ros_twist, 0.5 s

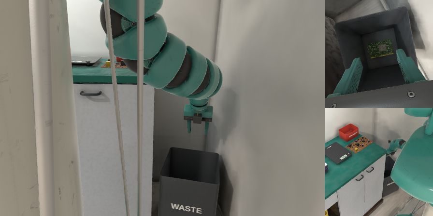R 613 -444 500, 33 -13 -94, -31 -95 3, 58. Camera -286 -189 899, 94 -11 -31, -10 -99 4

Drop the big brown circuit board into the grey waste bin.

twist: {linear: {x: 0.003, y: 0.002, z: 0.226}, angular: {x: -0.09, y: -0.16, z: 0.04}}
gripper: {position: 0.050}
